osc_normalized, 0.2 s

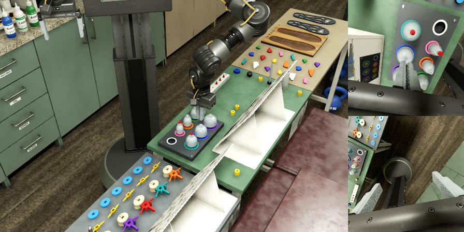R 365 -230 492, 0 0 -100, 0 -100 0, 110. L 441 247 125, 0 0 -100, -67 -74 0, 4. Base. Camera 1623 23 1125, -77 8 -64, 12 99 -2

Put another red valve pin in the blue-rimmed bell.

[0.000, 0.000, 0.000, 0.000, 0.000, 0.000, -1.00, 0.000, 0.000, 0.000, 0.000, 0.000, 0.000, 1.00, 0.000, 0.000, 0.000]
